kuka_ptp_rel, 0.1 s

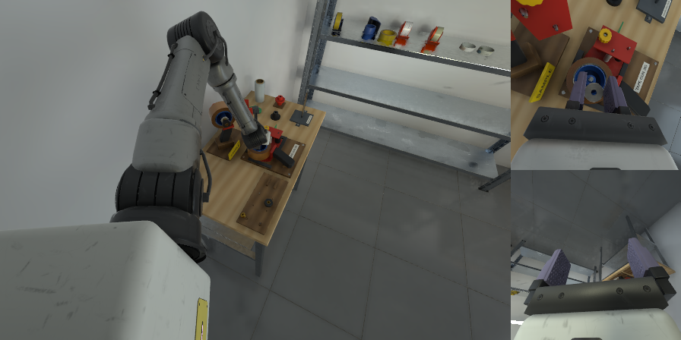R joints 102 34 -94 86 -80 87 -47, 596 -165 423, 7 10 -99, -98 -16 -8, 94. L joints -10 103 -55 108 15 -51 -31, 230 710 139, 18 68 -71, 97 -25 0, 30. Torso joints 498. Base. Head 86 54. Camera 165 73 788, 4 58 -81, 100 -7 0

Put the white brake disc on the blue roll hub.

L: PTP_REL {A1 -0.05, A2 -0.45, A3 0.27, A4 -1.41, A5 1.03, A6 0.48, A7 -0.49}
L: GRIP(0.0)
